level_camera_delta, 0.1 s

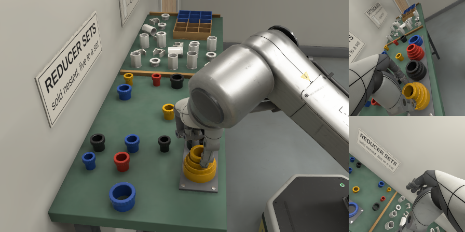R 88 154 784, 0 100 0, -100 0 2, 104, tips 9 -10 133, 25 112 135, 7 113 135, -11 113 131. L 46 408 427, 0 100 0, 30 0 -95, 21, tips 14 -25 134, 17 -76 135, 7 -49 68, -11 -46 60. Camera 469, 0 61 79, 100 0 0

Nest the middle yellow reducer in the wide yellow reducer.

R500500500500500500500 L500500500500500500501t500501500i500500500m500500501r500500500
